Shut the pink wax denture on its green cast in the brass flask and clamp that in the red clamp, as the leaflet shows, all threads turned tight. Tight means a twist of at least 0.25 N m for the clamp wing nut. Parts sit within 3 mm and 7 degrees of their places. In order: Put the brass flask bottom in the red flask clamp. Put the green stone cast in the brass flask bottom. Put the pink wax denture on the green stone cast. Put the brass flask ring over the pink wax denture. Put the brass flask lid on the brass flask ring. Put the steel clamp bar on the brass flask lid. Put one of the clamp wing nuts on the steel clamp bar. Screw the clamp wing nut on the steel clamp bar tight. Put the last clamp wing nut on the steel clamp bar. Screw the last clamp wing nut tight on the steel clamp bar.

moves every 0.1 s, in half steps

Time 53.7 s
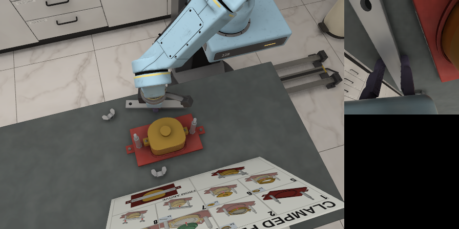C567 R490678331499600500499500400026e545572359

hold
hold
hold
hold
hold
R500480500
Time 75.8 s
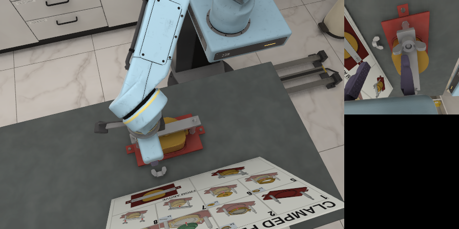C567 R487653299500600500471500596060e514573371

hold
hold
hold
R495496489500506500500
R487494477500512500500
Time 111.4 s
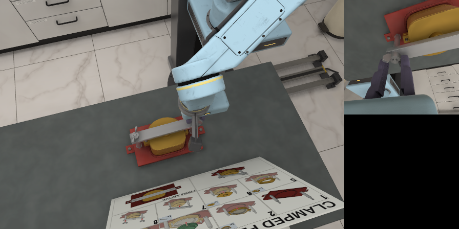C567 R514652311500600500402500481024e569569363

R500502508502522499500
R500502506500518500500
R501500502500500500500
hold
hold
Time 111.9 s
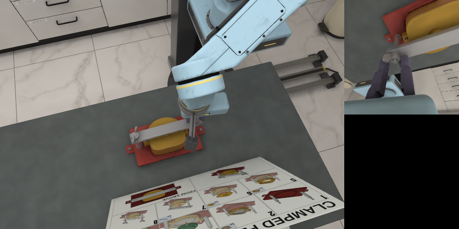C567 R514652311500600500401500487023e570570363

R500500500500502500496
R500500500500502500509
R500500500500502500510
R500500500500502500505
hold
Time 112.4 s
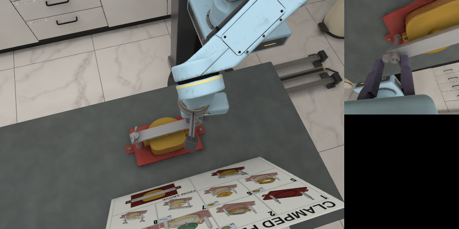C567 R514652311500600500401500487032e570570363

R501486502500496500500
R501466502500488500500
R498452507495488497500
R496452516486494496540
R494464523477498493540
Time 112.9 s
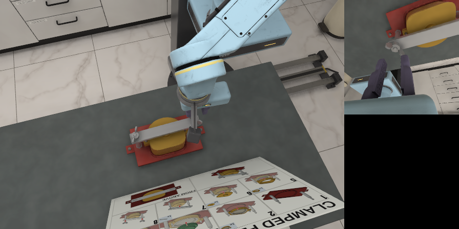C567 R513643313501600495402500481028e568564369

R494476527472500492540
R489478533464500490536
R487476540456500486500
R488472548449500484500
R486472550447500483500
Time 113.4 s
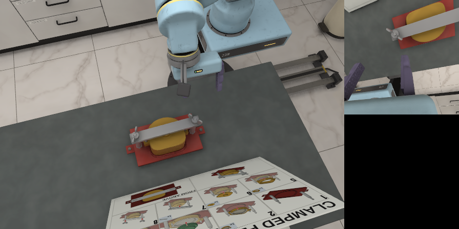C567 R510637322512590459402504480072e558551391

R490484543456500486500
R492500528470500490500
R497508511484500495500
hold
hold
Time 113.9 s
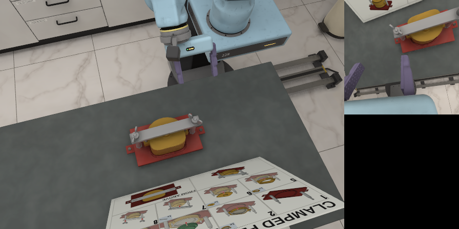C567 R508635329518577438402506479072e552548401

hold
hold
hold
hold
hold
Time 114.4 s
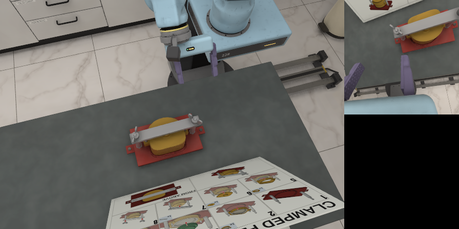C567 R509636329518577438403506479072e552548401

hold
hold
hold
hold
hold
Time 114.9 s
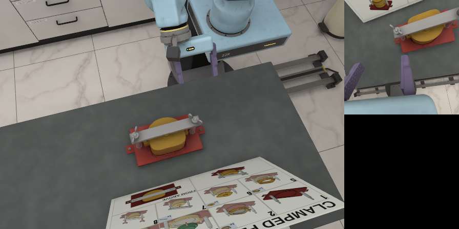C567 R509636329518577439403506479072e552548401

done
